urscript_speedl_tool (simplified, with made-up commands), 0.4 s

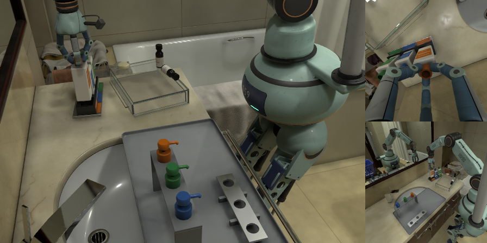R -320 447 985, 0 100 1, -66 1 -75, 18, tips 0 -17 146, 15 8 146, -15 8 146. Base. Camera 1413, -1 57 82, 100 1 0

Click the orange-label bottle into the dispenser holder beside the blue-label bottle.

speedl(in_tool([0.001, 0.001, 0.040, 0.03, 0.00, -0.09]), a=5)
rq_move(249)
set_thumb([0.000, 0.000, 0.000])
set_index([0.000, 0.000, 0.000])
set_middle([0.000, 0.000, 0.000])
set_base([0.000, 0.000, 0.000])
